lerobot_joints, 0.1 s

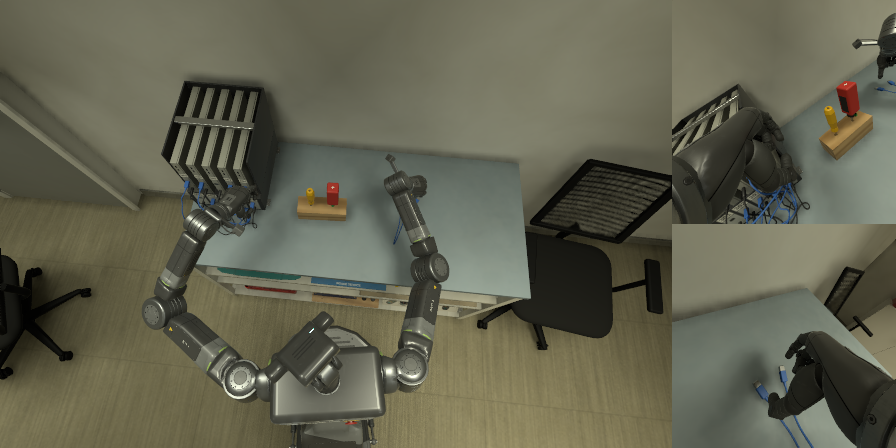R joints 81 25 -51 54 20 -97 89, 700 -356 85, 13 4 -99, 27 -96 0, 40, tips 16 9 119, 15 83 117, 6 44 74, -10 40 66, -21 39 60. L joints 87 52 -46 99 80 -71 22, 580 209 282, 18 -31 -93, -89 37 -29, 12, tips 17 -28 106, 17 -66 108, 7 -44 74, -10 -40 66, -21 -39 59. Torso joints 195. Base. Camera 90 -21 1354, 35 -3 -93, -6 -100 1
{"right_j1.pos": 81.3, "right_j2.pos": 25.3, "right_j3.pos": -51.0, "right_j4.pos": 54.2, "right_j5.pos": 20.4, "right_j6.pos": -97.5, "right_j7.pos": 88.9, "right_grip.pos": 42, "right_thumb_x.pos": 15.5, "right_thumb_y.pos": 8.6, "right_thumb_z.pos": 118.7, "right_index_x.pos": 15.4, "right_index_y.pos": 83.2, "right_index_z.pos": 117.0, "right_middle_x.pos": 5.7, "right_middle_y.pos": 43.9, "right_middle_z.pos": 74.2, "right_ring_x.pos": -10.0, "right_ring_y.pos": 40.1, "right_ring_z.pos": 66.3, "right_little_x.pos": -21.4, "right_little_y.pos": 39.1, "right_little_z.pos": 59.5, "left_j1.pos": 86.5, "left_j2.pos": 52.2, "left_j3.pos": -45.7, "left_j4.pos": 98.8, "left_j5.pos": 80.1, "left_j6.pos": -70.7, "left_j7.pos": 21.8, "left_grip.pos": 12, "left_thumb_x.pos": 17.1, "left_thumb_y.pos": -28.2, "left_thumb_z.pos": 106.5, "left_index_x.pos": 17.3, "left_index_y.pos": -65.9, "left_index_z.pos": 108.1, "left_middle_x.pos": 6.6, "left_middle_y.pos": -43.6, "left_middle_z.pos": 74.1, "left_ring_x.pos": -9.8, "left_ring_y.pos": -40.0, "left_ring_z.pos": 65.8, "left_little_x.pos": -21.4, "left_little_y.pos": -39.4, "left_little_z.pos": 59.1, "t1.pos": 195.0, "forward.pos": 0.0, "left.pos": 0.0, "turn_left.pos": 0.0}

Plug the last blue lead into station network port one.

{"right_j1.pos": 81.3, "right_j2.pos": 25.3, "right_j3.pos": -51.0, "right_j4.pos": 54.2, "right_j5.pos": 20.4, "right_j6.pos": -97.5, "right_j7.pos": 88.9, "right_grip.pos": 28, "right_thumb_x.pos": 16.6, "right_thumb_y.pos": 18.8, "right_thumb_z.pos": 106.8, "right_index_x.pos": 16.5, "right_index_y.pos": 72.7, "right_index_z.pos": 107.4, "right_middle_x.pos": 5.7, "right_middle_y.pos": 43.9, "right_middle_z.pos": 74.1, "right_ring_x.pos": -9.9, "right_ring_y.pos": 40.1, "right_ring_z.pos": 67.0, "right_little_x.pos": -21.1, "right_little_y.pos": 39.0, "right_little_z.pos": 59.5, "left_j1.pos": 86.5, "left_j2.pos": 52.2, "left_j3.pos": -45.7, "left_j4.pos": 98.8, "left_j5.pos": 80.1, "left_j6.pos": -70.7, "left_j7.pos": 21.8, "left_grip.pos": 12, "left_thumb_x.pos": 17.1, "left_thumb_y.pos": -28.1, "left_thumb_z.pos": 106.5, "left_index_x.pos": 17.0, "left_index_y.pos": -65.9, "left_index_z.pos": 108.1, "left_middle_x.pos": 6.5, "left_middle_y.pos": -43.7, "left_middle_z.pos": 74.3, "left_ring_x.pos": -9.8, "left_ring_y.pos": -40.0, "left_ring_z.pos": 65.4, "left_little_x.pos": -20.9, "left_little_y.pos": -39.5, "left_little_z.pos": 58.7, "t1.pos": 195.0, "forward.pos": -0.1, "left.pos": 0.1, "turn_left.pos": 0.0}
